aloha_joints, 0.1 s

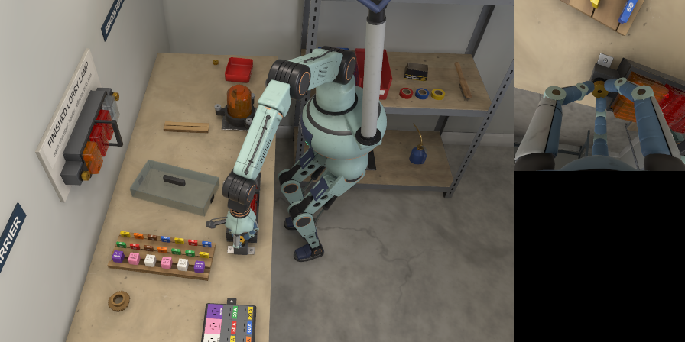R joints -48 53 64 -8 57 168, 412 481 71, 1 0 -100, -43 -90 0, 20, tips 0 -17 146, 17 7 146, -13 11 146. Torso joints 271. Base. Camera 539 1276 1323, -14 -64 -76, -98 22 0
[-0.839, 0.932, 1.117, -0.133, 1.000, 2.927, 0.14, 0.000, -0.017, 0.146, 0.017, 0.007, 0.146, -0.013, 0.011, 0.146, 0.271, 0.000, 0.000, 0.000]

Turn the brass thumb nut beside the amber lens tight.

[-0.835, 0.931, 1.114, -0.131, 1.004, 2.919, 0.03, 0.000, -0.005, 0.141, 0.001, 0.004, 0.139, -0.002, -0.001, 0.139, 0.271, 0.000, 0.000, 0.000]
